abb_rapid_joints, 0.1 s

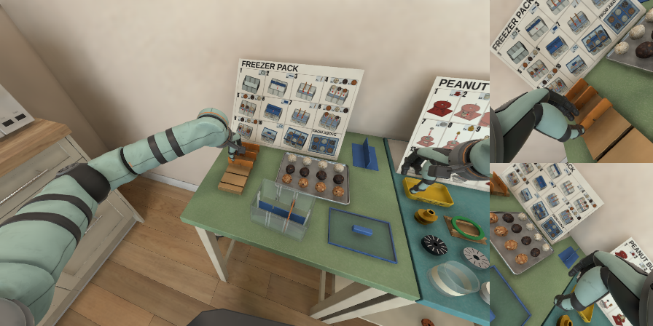R joints 101 94 -93 127 -131 66 -133, 479 -291 156, 0 0 -100, 100 0 0, 25, tips 13 13 105, 13 65 105, 5 37 62. L joints 63 47 -49 97 70 -89 76, 591 147 59, 0 0 -100, -99 12 0, 16, tips 13 -25 105, 20 -53 105, 6 -54 105. Torso joints 235. Base. Camera 148 16 500, 67 15 -72, 19 -98 -3
T_ROB_R: MoveAbsJ [101.3,94.0,-93.4,126.8,-130.6,65.9,-132.7], vmax, fine, tool0;
T_ROB_R: g_MoveTo 25.3;
T_ROB_R: Set_thumb [12.9,13.1,104.5];
T_ROB_R: Set_index [12.8,65.2,105.1];
T_ROB_R: Set_middle [4.8,36.8,62.5];
T_ROB_L: MoveAbsJ [63.4,46.6,-48.9,96.9,69.6,-89.1,76.5], vmax, fine, tool0;
T_ROB_L: g_MoveTo 16.0;
T_ROB_L: Set_thumb [12.8,-25.0,104.8];
T_ROB_L: Set_index [19.7,-53.3,105.4];
T_ROB_L: Set_middle [5.7,-53.9,105.2];
Set_torso [234.6];
Set_base [0.0,0.0,0.0];

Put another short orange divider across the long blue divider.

T_ROB_R: g_MoveTo 25.1;
T_ROB_R: Set_thumb [12.8,13.3,104.5];
T_ROB_R: Set_index [12.8,65.6,105.1];
T_ROB_L: MoveAbsJ [61.9,46.0,-49.3,96.4,67.2,-87.4,76.6], vmax, fine, tool0;
T_ROB_L: g_MoveTo 5.6;
T_ROB_L: Set_thumb [12.7,-30.3,104.8];
T_ROB_L: Set_index [20.5,-48.9,105.3];
T_ROB_L: Set_middle [5.7,-49.6,105.1];
